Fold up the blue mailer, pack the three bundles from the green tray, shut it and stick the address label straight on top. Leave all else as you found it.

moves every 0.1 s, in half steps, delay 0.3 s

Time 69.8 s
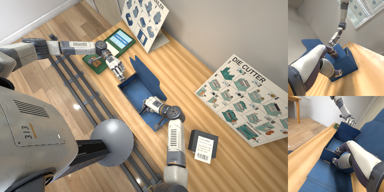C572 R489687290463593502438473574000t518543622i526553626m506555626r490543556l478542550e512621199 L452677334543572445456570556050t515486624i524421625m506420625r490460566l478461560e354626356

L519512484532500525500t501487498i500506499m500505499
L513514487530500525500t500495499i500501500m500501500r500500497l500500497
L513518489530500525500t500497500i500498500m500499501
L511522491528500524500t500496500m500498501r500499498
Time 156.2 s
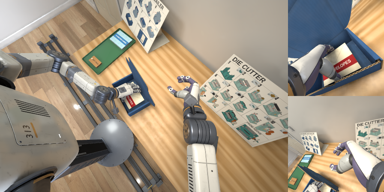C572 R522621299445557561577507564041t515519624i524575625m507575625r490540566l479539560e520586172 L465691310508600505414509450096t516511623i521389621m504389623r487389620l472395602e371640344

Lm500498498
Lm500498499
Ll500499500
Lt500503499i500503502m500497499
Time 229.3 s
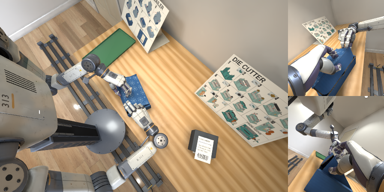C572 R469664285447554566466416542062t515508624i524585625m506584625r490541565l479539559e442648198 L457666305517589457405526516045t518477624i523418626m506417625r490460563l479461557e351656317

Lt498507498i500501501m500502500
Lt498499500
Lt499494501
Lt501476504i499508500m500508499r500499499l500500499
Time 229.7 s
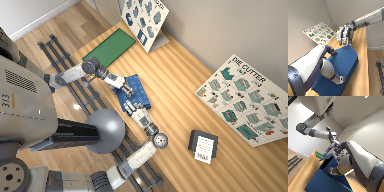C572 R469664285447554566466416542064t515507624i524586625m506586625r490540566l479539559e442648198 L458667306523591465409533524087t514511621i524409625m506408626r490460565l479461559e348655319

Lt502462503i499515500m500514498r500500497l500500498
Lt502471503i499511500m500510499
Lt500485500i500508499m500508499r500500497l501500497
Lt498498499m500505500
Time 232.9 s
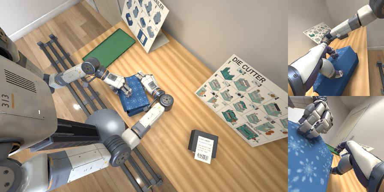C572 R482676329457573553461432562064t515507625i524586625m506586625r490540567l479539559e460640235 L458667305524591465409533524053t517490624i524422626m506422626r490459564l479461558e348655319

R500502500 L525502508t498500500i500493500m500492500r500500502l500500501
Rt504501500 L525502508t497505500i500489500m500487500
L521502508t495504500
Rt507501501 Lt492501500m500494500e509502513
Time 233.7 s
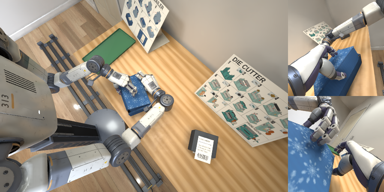C572 R482676329457573553461432562065t511507624i524586625m506586625r490540567l479539559e460640235 L464667307523591465408532523075t522501624i524411626m506411625r490459566l478461559e354656321

R500500500500500500500t511502501 L500500502500500500500t484492500
Lt484491500
Rt512502500 Lt485491499
Rt512502500 L504502504t486490499
hold
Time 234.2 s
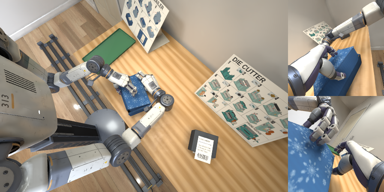C572 R482675329457573553460432562065t511507624i524586625m506586625r490540567l479539559e460640236 L463667307523591465408532523074t519500624i524411626m507411625r490459566l478461559e354656321

Rt513502500 Lt487489499
Rt513503500 L507502505
R494504499498502504500t514503500 L511504509501502494500t487488499
R492504499496502504500 L515506511503504492500
R492504499496502504500t515504500 L513506511t487486499
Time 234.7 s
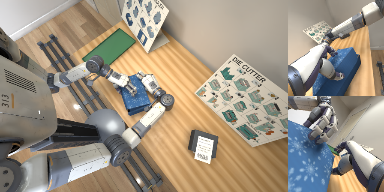C572 R483675330458573554460432561065t512506624i524586625m506586625r490540567l479539559e460640236 L463667307522591464408531522073t516499624i524411626m507411625r490459566l478461559e354656320

Rt516504500
Rt517505500 Lt483483499
Rt518505500 Lt483482499
Rt519505500 Lt482481498
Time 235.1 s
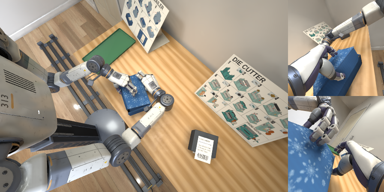C572 R483675330458573553460432562066t511506624i524586625m506586625r490540567l479539559e460640236 L464667308523591465408532523075t519501624i524411626m507411625r490459566l478461559e354656321

Lt481480498
Rt520506500 Lt481479498
R492504499t521506500 L505504506t480479498
L496504502t480478498
Rt522506500 L492502499t480478497
Rt522507500 L490498499
Rt522507500 L494490501
Rt522507500 L498484502
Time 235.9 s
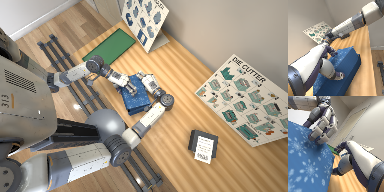C572 R483675330458573553460432562065t512506624i524586625m506586625r490540567l479539559e460640236 L462668307523591465408532523069t515495624i524411626m506411625r490459566l478461559e352656321

L506478503t489486498
Rt520507499 L510474503t491487498
L512474505t492488499
L512476505t494488499
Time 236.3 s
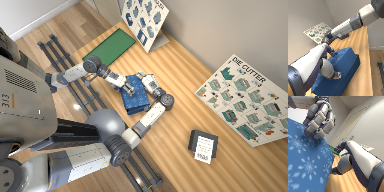C572 R483675330458573553460432562065t515507625i524586625m506586625r490540567l479539559e460640236 L460666307523591465409533524066t509492624i524411626m507411625r490459566l478461559e351656320

L511484505t495489499
Rt515507499 Lt495489499
Rt513507499 Lt495490499
Rt512507499 Lt495490499
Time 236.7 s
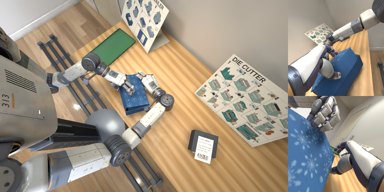C572 R483676330458573553460432562065t519507625i524586625m506586625r490540567l479539559e460640235 L461661307524591465409533524067t509493624i524411626m506411625r490459566l478461559e354656320

Rt511506499 Lt496491499
Rt510506499 Lt496491499
Rt509506499
Rt508506499 Lt496492500
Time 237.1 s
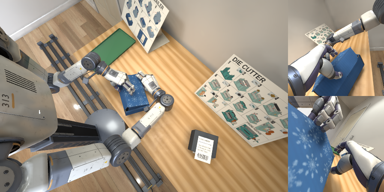C572 R482676329458573553461432562064t520507625i524586625m506586625r490540567l479539559e460640235 L461660307524591465409533524067t512493624i524411626m506411625r490459566l478461559e354656320

Rt507506499 L500498500
Rt506506500 L494496499
Rt504505500 L490494497t496494500
Rt503504500 L489494495
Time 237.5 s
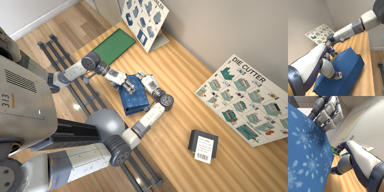C572 R482676330457573553461432562064t520507624i524586625m506586625r490540567l479539559e460640235 L461660307524591465409533524068t513494624i524411626m506411625r490459566l478461559e354656320

Rt501503500 L489492495t498499500e488498505
Rt500503500 L490494497t499501500
Rt499502500 L494496499t499502500
Rt499501500 Lt500503500
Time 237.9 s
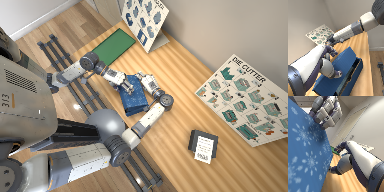C572 R482676329457573553461432562062t521509624i524586625m506586625r490540567l479539559e460640235 L460659307524591465409534524063t512489625i524411626m507411625r490459566l478461559e352656320

Rt499501500 Lt500504500
Rt498500500 Lt500504500
Rt498500501 Lt500504499
Rt497499500 Lt500503499
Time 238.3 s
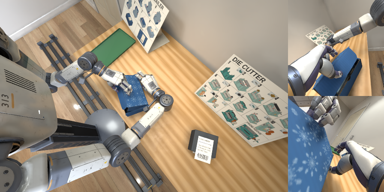C572 R482676329457573553462432563062t519510624i524586625m506586625r490540567l479539559e460640235 L458658306525591465409534524065t513491625i524411626m507411625r490459566l478461559e351656321

Rt498498500 Lt501503499
Rt498498500
Rt499498500
hold
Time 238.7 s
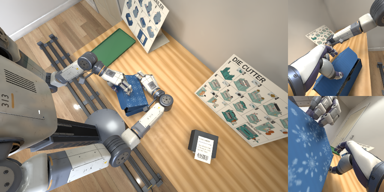C572 R481676329457573553462432563062t517509625i524586625m506586625r490540567l479539559e460640235 L458658306525591465409534525069t514495624i524411626m507411625r490459566l478461559e351656321

hold
L506504501t499500501
L512510503500502502500t499499501
L516516505500502504500
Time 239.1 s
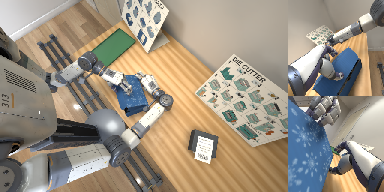C572 R482676329457573553462432563064t515507625i524586625m506586625r490540567l479539559e460640235 L458658306525591465409534525071t515497624i524411626m507411625r490459566l478461559e351656321

L517518507503502506500
L514520505505502508500t498497500
L514520501505504512500
L510522499505506514500t497496500
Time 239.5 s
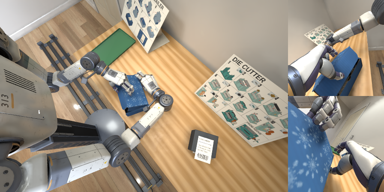C572 R481676329457573553462432563064t515507625i524586625m506586625r490540567l479539559e460640235 L460660307522591465409532525072t516498624i524411626m506411625r490459566l478461559e354656322

L508524497505506514500
L506518497505504510500
L504508500t496495500
Rt502500500
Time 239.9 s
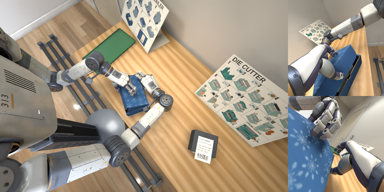C572 R482676329457573553462432563064t514507624i524586625m506586625r490540567l479539559e460640235 L462664307514594468407524529072t516498624i524411626m506411625r490459566l478461559e359657323

hold
Lt496495500
hold
Rt503501500 Lt496495500
L502504502500502498500t496495500
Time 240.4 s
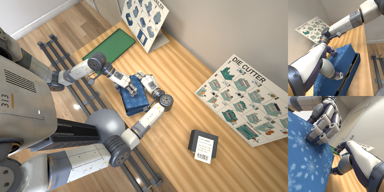C572 R482676329457573553462432563065t514507624i524586625m506586625r490540567l479539559e460640235 L462666307510595469407520530071t516497624i524411626m506411625r490459566l478461559e361657324

L502510504497502494500
L501516506497502490500t496495500
Rt504501500 L496518502497502486500
L492518501497504484500e463498511
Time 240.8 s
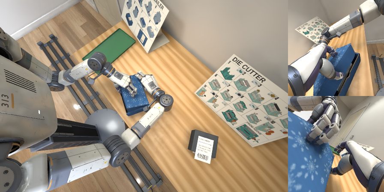C572 R482676329457573553462432563064t514507624i524586625m506586625r490540567l479539559e460640235 L462666307510595469407520531070t515496624i524411626m507411625r490459566l478461559e361657324

L490518499494506482500t495496500e460496522
L492516499495504484500e464496525
L494512499t496497500
Rt504501500 L498504500i500500499
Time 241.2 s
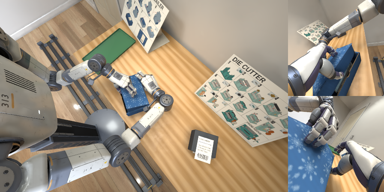C572 R482676329457573553462432563064t514507624i524586625m506586625r490540567l479539559e460640235 L462669307517593467409528531069t515495624i524411626m507411625r490459566l478461559e356656324

Lt497498500
Lt497499500i499501499
Rt505501501 Lt498499500
L496504504497502510500i500500501
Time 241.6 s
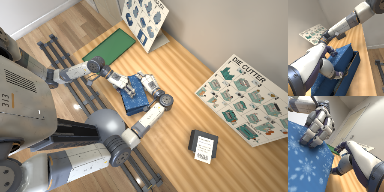C572 R482676329457573553462432563065t514507624i524586625m506586625r490540567l479539559e460640235 L461671307522591464412534532068t514494624i524410626m507411625r490459566l478461559e351656327

L493506507494502521500t498499500
L486508505494500521500
L478512500t498499500
Rt504500500 L476518496i500502500m499505500
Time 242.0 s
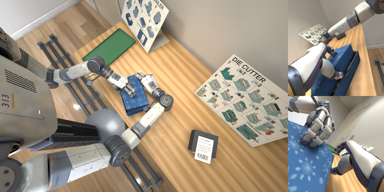C572 R482676329457573553462432563065t515507624i524586625m506586625r490540567l479539559e460640235 L461671307521591464411533532069t514495625i523410625m507410625r490459566l478461559e352656328

L479522494i500502500m499506500
Rt499500499 L489524495m499507500
Rt497500499 L492526497t500499500m499508500
L494528499m499509500
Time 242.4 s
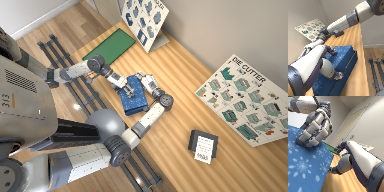C572 R481676329457573553462432563064t518508625i524586625m506586625r490540567l479539559e460640235 L457673307513591461409527531072t513495624i524410626m507406625r490459566l478461559e350656328

L496528498t500499500
Rt499499500 L498522500m500510500
L498514500m500511500
Lm500511500
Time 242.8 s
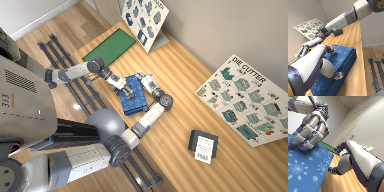C572 R481676329457573553462432563064t516508624i524586625m506586625r490540567l479539559e460640235 L456676307514591461409527531072t514496625i524411626m506406625r490459566l478461559e349655327

hold
hold
R512458495 L492486499
R522422482500502500500t499502500i500499500 L490466499i500499500m499505500
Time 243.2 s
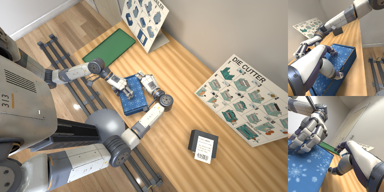C572 R481676329457573553462432563065t516507624i524586625m506586625r490540567l479539559e460641235 L456678307514591461409527531070t515496624i524411626m507411625r490459566l478461559e348655327

R524416450504510500500t500508500i499496500m500497500r500500499 L498440500500502502500i500500499m500499500
R513444417508520501500t500505500i500496500m500496500 L508432503502506500500t501498500i500503500m500497500e534504523
R506464393510526501500t501516499i499492500m500492499r500500498l500500499 L519444506504514498500t501494500i500502500m500501500r500500499
R504472387512528501500t500502500i500497500m500496500r500501500l500500501e437526385 L523472508506520495500t501496500i500505500m500502500r500501500
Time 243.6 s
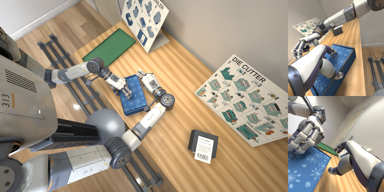C572 R484666327458573553462432563064t515507624i524586625m506586625r490540567l479539559e461640228 L454674307513591461409526531066t514495625i524411626m506417625r490459566l478461559e349656327

R502478387512528501500t500509500i500495500m500496500l500500499 L527490512508524495500t501490500i499506500m500506499r500500499
R504480389510528501500t500513498i500492499m500493499r500500497l501500498 L529496513508524495500t501476497i499514499m500513498r500500497l501500497e551494556
R510484389510526501500t500502500i500498500m500499500r500499500l501500500 L533496513510524495500t500496500i500502500m500502500r499500500l501500500e553492557
R520488388512528499500t500507499i500495500m500495500r500500498l500500499 L533496513509524493500t500485497i500510499m500509499r500500499l500500499
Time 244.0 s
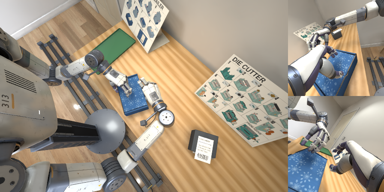C572 R486659310467570564472428564046t516519624i523579625m506580625r490540565l479539559e454644210 L457665308511592462412527539061t515491625i524413625m506416625r490460566l478461559e356656333

R535500394512530499500t499491501i500502500m500501501r500500502l500500502 L533496511507524493500t499509501i501499500m500497501r500500502l500500502
R547508399512530501500t499495501m500501501e450498458 L533496511508524495500t500504500
R558516404512530501500i500501500m500500501e460502478 L533496511508524495500i500499500m500498501
R560520410512530501500t500499500i500501500m500501500e469502487 L533496513508524495500t500499500i500504500m500503500
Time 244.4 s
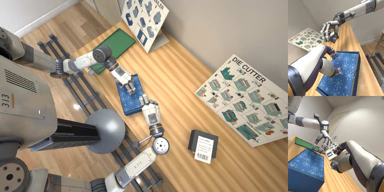C572 R490655285482564575486423562035t516525623i523574625m506575625r490540564l479539558e438645187 L464664311508594467422527557036t515476623i523424625m506425624r490460564l479461558e369654344

R562522412512530499500t501509499i500496500m500495499r500500499l500500499e477502492 L533496513507524493500t501488499i499506500m500506499r500500499l500500499
R562520412512530499500t500503500m500496500r499500500l501500500e484502497 L531494511509524493500t500496500i500503500m500504500r500500501l500501500
R562520412510530499500t501514497i500494499m500493498r500500499l500500499e490502501 L531494511509524493500t500500501m500501500
R562520412510530501500t500499500i500497500m500497500r500500501l500500501 L533496511510524495500t500490498i500506499m500506499r500500499l500500499
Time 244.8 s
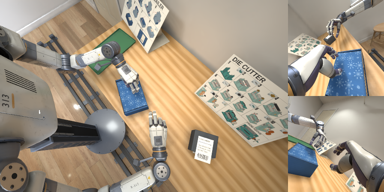C572 R500657268497558582497418558041t515519624i523575625m506576626r490540566l479539560e432645184 L470663313506595470432526569042t515482624i524424625m506424625r490460566l479461560e377652349

R562522412510532501500t501509499i500496500m500495499r500500499l500500499 L533496511508524495500t499498500i500503500m500504500r499500500l500499500
R561520416510530499500t499494502i500500501m500500501r500500501l500500501 L533496511508524495500t500497500i500503500e551472526
R539514446508520499500t500508498i500496499m500496499r500500499l500500499 L533496511508524495500t500501501i500502501m500503501r500500501e549470526
R516504478t499494501i500501500m500502501r500500501l500500501 L531496513510524495500t500499501m500504501l501500500e548470522
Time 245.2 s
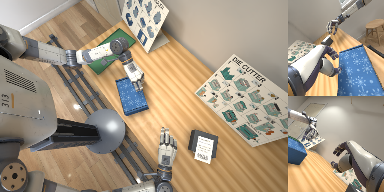C572 R513661251514551585509414551026t516529623i523570624m506570624r490540565l479539559e430645184 L476662316506597475446524581032t515476624i524428625m506428625r490460566l478461559e387648353

L531496511507524493500t500497500i500503500e546468522
L529494511507522493500t500497500i500505500m500504500e543464528
L519496508506514495500t500496499i500502500m500502499e526474520
L508498503t502482494i499509497m500509496r500500498l500500499e511488509
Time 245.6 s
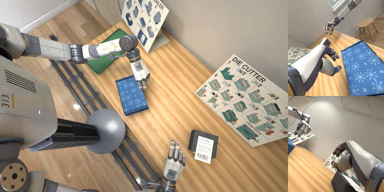C572 R522663239527546585515411544022t515531623i523567624m506567624r490540565l478539559e431645185 L483661318505598480461520590023t515472624i523432625m506434625r490460566l478460559e397642357

Lt500496499i500502499m500503499r500500499l500501500
Lt501485495i499508498m500508497r500500498l500500498
Lt499504502i500498501m500498501r500500501l500500501
Lt499508503i501498502m500496502 B501497500
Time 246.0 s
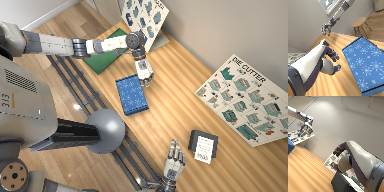C572 R522663239527547584515412544031t515524624i523569625m506570625r490540566l478539560e431645184 L487661320506598483472518594013t516466623i523437625m506438624r490460566l479461559e403637361

Lt499512504i501496502 B503487500
B507472500
R503504494500500500500 B511458500
B514447499
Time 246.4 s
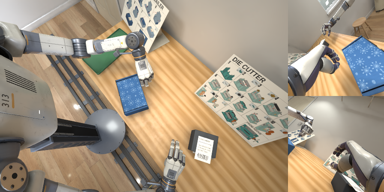C572 R522663239527547584515412544031t515524624i523569625m506570625r490540566l478539560e432645183 L487661320506598483472518594009t515463623i523439625m506440624r490460566l479461559e404637360

L505502493500500502500 B515440499
B516438499
R498498502 B515442500
B513449500
